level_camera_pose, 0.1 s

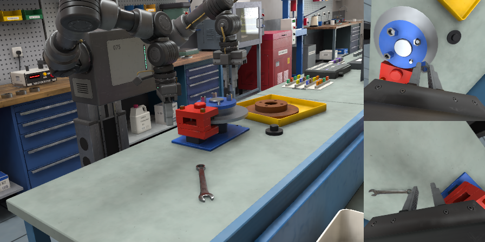R -65 317 1087, 0 100 0, -22 0 98, 32. L 159 257 1287, 1 100 0, 85 -1 -53, 18. Base. Camera 459, -2 29 96, 100 7 0
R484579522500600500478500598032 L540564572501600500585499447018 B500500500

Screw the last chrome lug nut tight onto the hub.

L531564573500600500594500465010
